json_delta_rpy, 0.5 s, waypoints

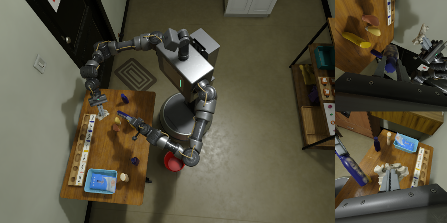R 646 -119 1019, 30 64 -71, 95 -18 24, 2. L 524 15 984, 21 -85 -47, 20 -44 88, 27. Base. Camera 552 606 2344, -18 -33 -93, -80 60 -5

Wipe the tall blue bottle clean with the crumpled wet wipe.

{"right": {"position": {"x": 0.0, "y": 0.0, "z": 0.1}, "rotation": {"roll": 0.0, "pitch": -0.1, "yaw": 0.0}, "grip": 0.00}, "left": {"position": {"x": -2.3, "y": -2.1, "z": 3.3}, "rotation": {"roll": 36.6, "pitch": -44.1, "yaw": -48.4}, "grip": 0.14}}
